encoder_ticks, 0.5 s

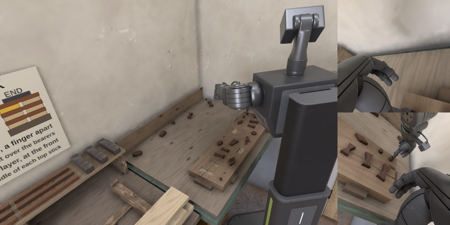R joints -11 54 -8 140 42 -65 15, 369 -212 154, 4 2 -100, 86 50 5, 50, tips 13 8 104, 20 70 105, 5 71 106, -9 34 56, -18 33 50. L joints 72 1 -103 64 35 -63 89, 598 -61 87, 6 1 -100, -100 -6 -6, 46, tips 13 -12 104, 20 -70 106, 5 -71 105, -8 -34 55, -18 -33 50. Torso joints 801. Base. Camera -684 523 837, 88 -2 -47, -8 -99 -11
1918,2663,1953,3636,2520,1306,2213,50,13,8,104,20,70,105,5,71,106,-9,34,56,-18,33,50,2863,2059,880,2781,2444,1326,3058,46,13,-12,104,20,-70,106,5,-71,105,-8,-34,55,-18,-33,50,801,0,0,2048

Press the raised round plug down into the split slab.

1927,2663,1950,3632,2525,1303,2212,50,13,8,105,20,71,105,5,71,106,-9,34,56,-18,33,50,2850,2053,873,2763,2431,1338,3064,54,12,-4,105,20,-70,106,5,-71,105,-8,-35,55,-18,-33,50,799,0,0,2048
